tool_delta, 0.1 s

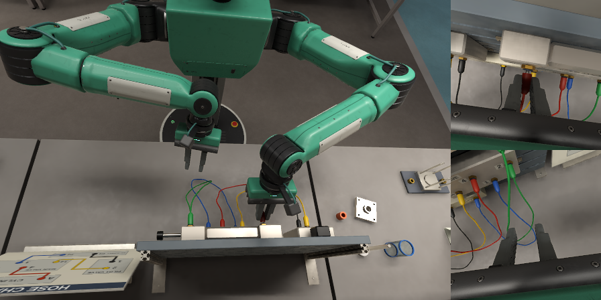R -3 657 270, -6 90 -43, -99 0 14, 28. L 184 658 139, 2 91 -41, -100 0 -4, 13. Base. Camera 939, 11 89 44, 99 -13 0

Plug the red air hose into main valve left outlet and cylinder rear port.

R501499502500500500500 L518499509499507500487
